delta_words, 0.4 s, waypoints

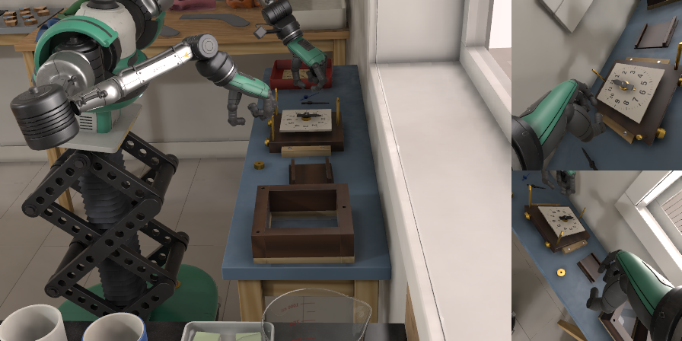R -42 559 1272, 1 100 0, 94 -1 35, 20, tips 16 23 106, 17 71 108, 6 44 74, -10 40 66, -21 39 60. L 101 607 1580, 0 100 1, -79 0 62, 8, tips 18 -31 106, 18 -64 108, 6 -43 74, -9 -40 65, -21 -39 60. Base. Camera 1552, -3 47 88, 100 7 0

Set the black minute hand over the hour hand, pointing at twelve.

R away 1 tipaway 0 open 1t500500500i500501500m500500499r499500500l501500500 L right 11 down 9 away 63 cw 25 open 1t499500500i500500500m500500500l500500500 B500500500
